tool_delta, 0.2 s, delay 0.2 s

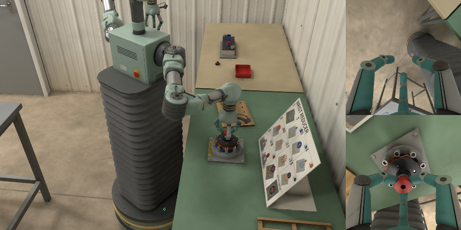R 219 1000 1212, 0 100 1, -90 0 -44, 30, tips 0 -24 132, 20 12 132, -20 12 132. L -144 769 1980, 0 100 0, 87 0 -50, 45, tips 0 31 147, 27 -15 147, -27 -15 147. Base. Camera 1965, -2 59 81, 100 4 0

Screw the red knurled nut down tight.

R500500500500500486508t500495500i504502500m496502500 L500500500500500500499t500500500i500500500m500501500
